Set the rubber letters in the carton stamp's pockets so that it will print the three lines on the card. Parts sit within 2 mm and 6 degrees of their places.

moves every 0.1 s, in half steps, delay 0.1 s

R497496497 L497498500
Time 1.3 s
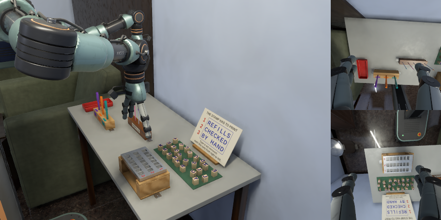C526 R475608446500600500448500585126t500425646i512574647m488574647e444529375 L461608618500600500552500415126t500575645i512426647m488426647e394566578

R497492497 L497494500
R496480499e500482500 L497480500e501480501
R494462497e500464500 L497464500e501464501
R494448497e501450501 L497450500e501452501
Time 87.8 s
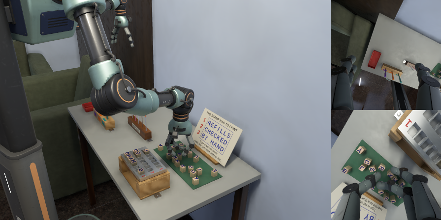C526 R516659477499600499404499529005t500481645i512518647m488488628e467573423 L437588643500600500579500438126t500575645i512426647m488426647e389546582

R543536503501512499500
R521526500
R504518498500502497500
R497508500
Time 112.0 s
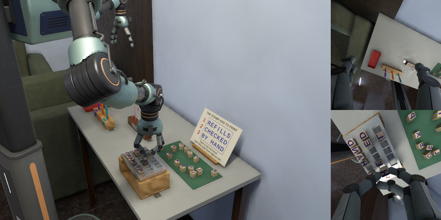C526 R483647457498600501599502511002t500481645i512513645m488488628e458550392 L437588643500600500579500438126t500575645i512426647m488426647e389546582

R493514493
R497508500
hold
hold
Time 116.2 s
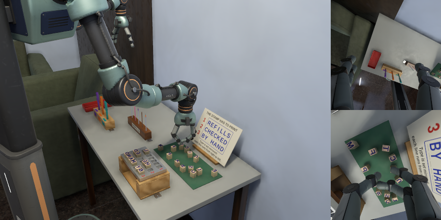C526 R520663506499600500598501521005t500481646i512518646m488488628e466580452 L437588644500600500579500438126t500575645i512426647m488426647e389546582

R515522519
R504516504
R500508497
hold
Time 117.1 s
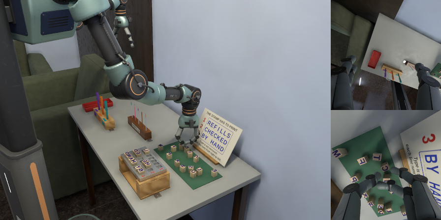C526 R522668509500600500598500522005t500481646i512518646m488488628e468579458 L437588643500600500579500438126t500575645i512426647m488426647e389546582

R497516503
R499522501
R500518500
R500510500
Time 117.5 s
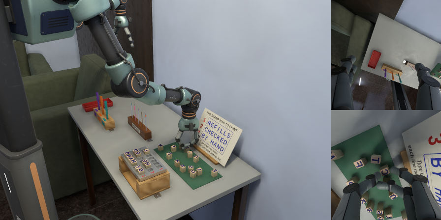C526 R522672509500600500598500522005t500481646i512518646m488488628e469578461 L437588643500600500579500438126t500575645i512426647m488426647e389546582

R500504500
hold
hold
hold
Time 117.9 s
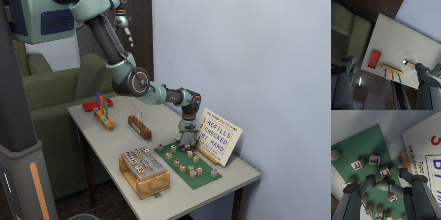C526 R522673510500600500598500522005t500481646i512518646m488488628e470578462 L437588643500600500579500438126t500575645i512426647m488426647e389546582

Ri500493498
hold
Ri500494498
Ri500494498
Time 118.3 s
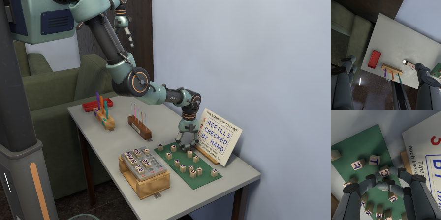C526 R522673510500600500598500522003t500481646i512514645m488488628e469578462 L437588643500600500579500438126t500575645i512426647m488426647e389546582

Rt500501499i500493498
Rt500502498i500494498
hold
Rt500504498
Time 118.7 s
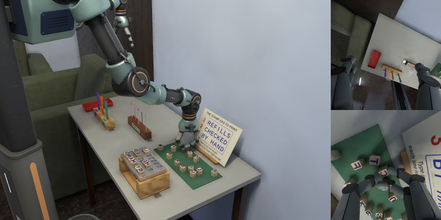C526 R522673510500600500598500522003t500480645i512511645m488488628e470578462 L437588643500600500579500438126t500575645i512426647m488426647e389546582

Rt500506498
hold
hold
R499486499
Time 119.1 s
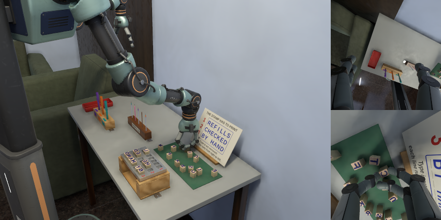C526 R522673510500600500598500522002t500481645i512512645m488488628e470578462 L437588643500600500579500438126t500575645i512426647m488426647e389546582

R497472497
R495454493
R489444488500502500500
R477444469
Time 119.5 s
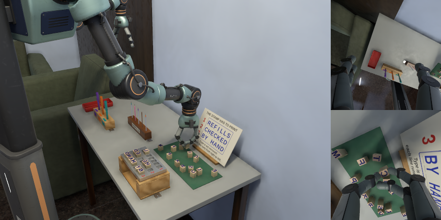C526 R522664508500600500598500521002t500481645i512512645m488488628e467579455 L437588643500600500579500438126t500575645i512426647m488426647e389546582

R463450445500502500500
R451456426500504500500
R445458415
R443460414500504503500
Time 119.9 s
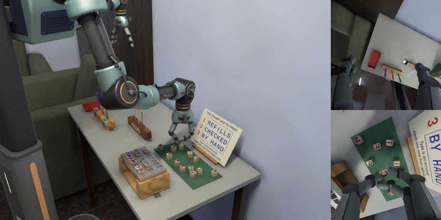C526 R512655494501600500598499519002t500481645i512512645m488488628e462578434 L437588643500600500579500438126t500575645i512426647m488426647e389546582

R442460412500504503500
R443464414500504503500
R442468412500504503500
R440478414500504503500
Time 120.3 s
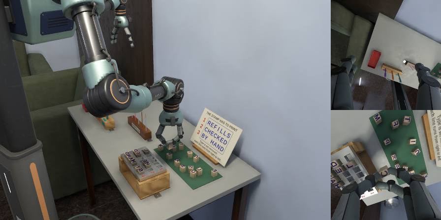C526 R500647475499600501599501516002t500481645i512512645m488488628e461566408 L437588643500600500579500438126t500575645i512426647m488426647e389546582

R440488414500504503500
R445494421501504501500
R451498429500504500500
R463506445499504501500
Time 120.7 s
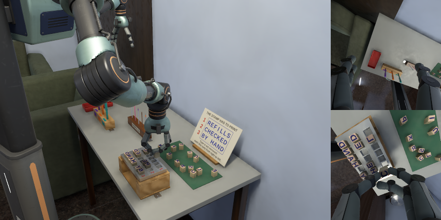C526 R488645457499600501599501513002t500481645i512512645m488488628e464548392 L437588643500600500579500438126t500575645i512426647m488426647e389546582

R474510460
R486514479
R494514495
R496508499
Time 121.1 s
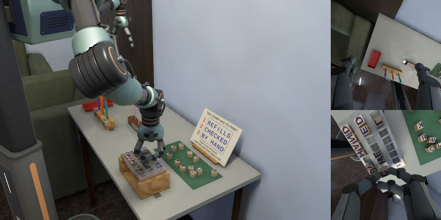C526 R485648452498600501599502512002t500481645i512512645m488488628e462546390 L437588643500600500579500438126t500575645i512426647m488426647e389546582

hold
hold
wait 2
R499504501
R499510501
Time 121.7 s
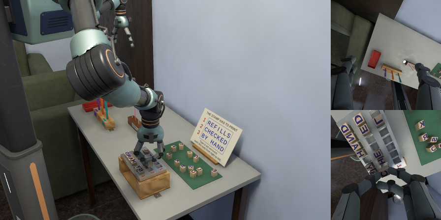C526 R485649452498600501599502512002t500481645i512512645m488488628e461547390 L437588643500600500579500438126t500575645i512426647m488426647e389546582

R499514501
R499516499
R499518499
R499518499
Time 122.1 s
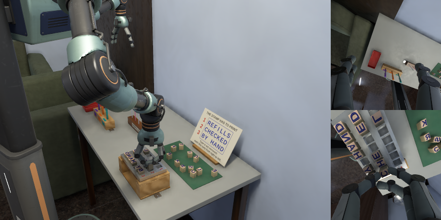C526 R485653452498600501599502512002t500481645i512512645m488488628e457551392 L437588643500600500579500438126t500575645i512426647m488426647e389546582

R497514500
R497510500
R497506500
hold
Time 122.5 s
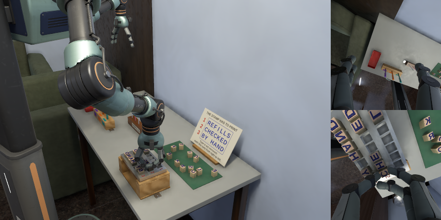C526 R485656453498600501599502512002t500481645i512512645m488488628e455554393 L437588643500600500579500438126t500575645i512426647m488426647e389546582

hold
hold
Rt500500501i500503499
Rt500501502
Rt500502502i500503499
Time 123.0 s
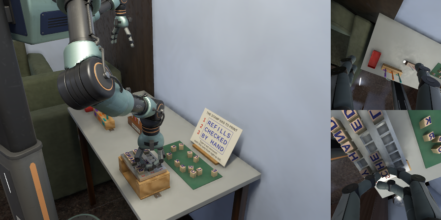C526 R485656453498600501599502512003t500481645i512514645m488488628e455554393 L437588643500600500579500438126t500575645i512426647m488426647e389546582

R499498499i500503499
Rt500502500i500504501
Rt500501498
Rt500498499
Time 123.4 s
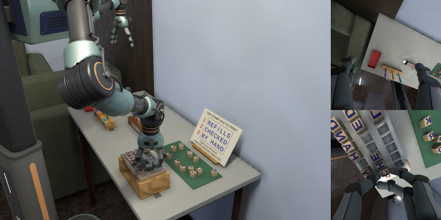C526 R485656452497600501599502512004t500482647i512517644m488488628e455553393 L437588643500600500579500438126t500575645i512426647m488426647e389546582

Rt500496499
Rt500496499
Rt500498499
Rt500500499
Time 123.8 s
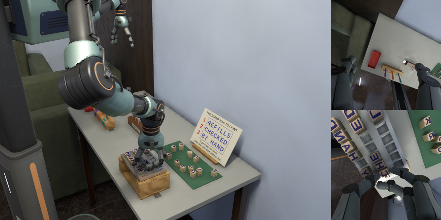C526 R485656453498600501599502512007t500479645i512518645m488488628e455553393 L437588643500600500579500438126t500575645i512426647m488426647e389546582

Rt500502500
R497496497t500504501
R499486499
R499476501501498499500t500501501
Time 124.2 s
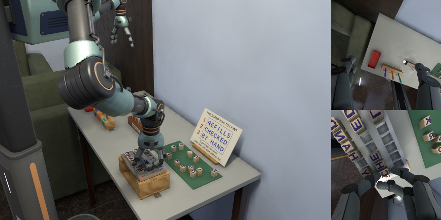C526 R485655452498600501599502512005t500481645i512519645m488488628e456552393 L437588643500600500579500438126t500575645i512426647m488426647e389546582

R503466508501494499500
R511464515500486500500
R526474534500464500500t500499500i500500501
R543488554500440500500i500499501
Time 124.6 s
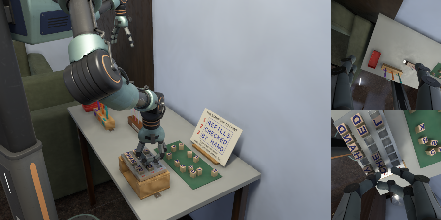C526 R487649455498600501598502521005t500482646i512519645m488488628e462550393 L437588643500600500579500438126t500575645i512426647m488426647e389546582

R553500569500422500500i500499501
R556508575500416497500
R553522572500414497500
R550536567501414499500
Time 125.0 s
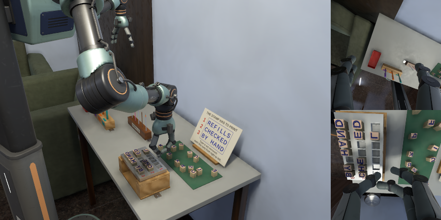C526 R499650470499600500570501571005t500481646i512518646m488488628e460566409 L438588643500600500579500438126t500575645i512426647m488426647e389546582

R544544561501412499500
R540548552501414499500
R532548542501424499500
R523542531503440497500
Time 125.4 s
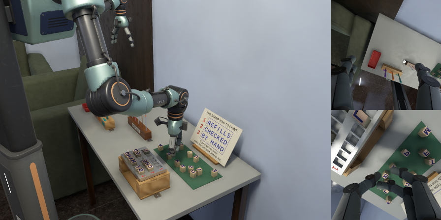C526 R509660483499600500513500599005t500481646i512518646m488488628e460577428 L437588643500600500579500438126t500575645i512426647m488426647e389546582

R512532519503460497500
R503520505
R499510499499496499500
hold
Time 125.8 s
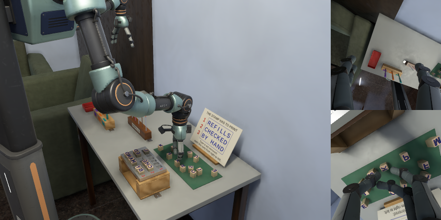C526 R511667487499600500489499599005t500481646i512518646m488488628e460578433 L437588643500600500579500438126t500575645i512426647m488426647e389546582

R499498499
hold
hold
R499504499
R500510497
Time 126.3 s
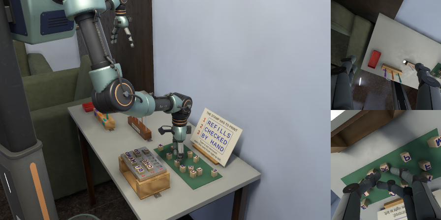C526 R511668487500600500489500599005t500481646i512518646m488488628e460579433 L437588643500600500579500438126t500575645i512426647m488426647e389546582

R500518497
R499524499
R497518500
R497510503
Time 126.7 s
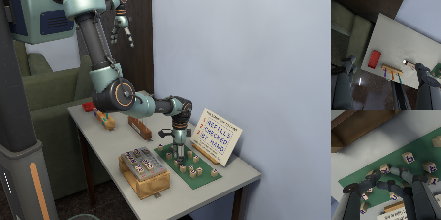C526 R512672486500600500489500599005t500481646i512518646m488488628e460579436 L437588643500600500579500438126t500575645i512426647m488426647e389546582

hold
R497500500
hold
hold
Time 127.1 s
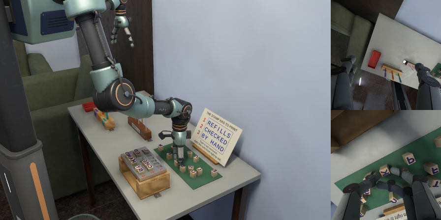C526 R511673487500600500489500599005t500481646i512518646m488488628e460579437 L437588643500600500579500438126t500575645i512426647m488426647e389546582

Ri500497501
Ri500494499
Ri500493498
Ri500493498
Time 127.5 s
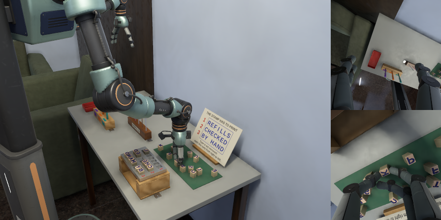C526 R511673487500600500489500599003t500480646i512514646m488488628e460579437 L437588643500600500579500438126t500575645i512426647m488426647e389546582

Rt500501499i500493497
Rt500502499i500493497
Rt500504498
Rt500506498i500494498
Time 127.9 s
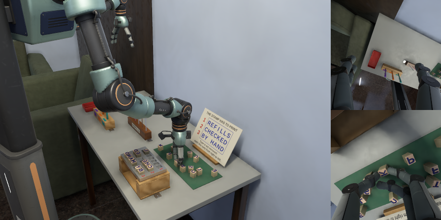C526 R511673487500600500489500599003t500479646i512511645m488488628e460579437 L437588643500600500579500438126t500575645i512426647m488426647e389546582

Rt500508498
Rt500509498
hold
hold
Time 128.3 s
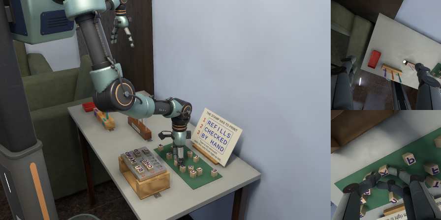C526 R511673487500600500489500599001t500482645i512513645m488488628e460579437 L437588643500600500579500438126t500575645i512426647m488426647e389546582

R499486499
R497472497500502500500
R494452497500506500500
R488434495500514500500
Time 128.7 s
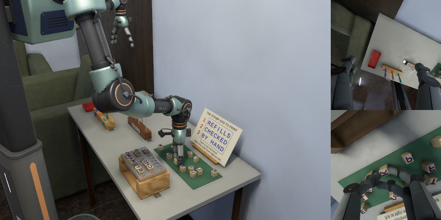C526 R511667487500600500491500600001t500482646i512513645m488488628e460579433 L437588643500600500579500438126t500575645i512426647m488426647e389546582

R468426485500536500500
R448422474500558500500
R432428468499576501500
R426438466499586501500
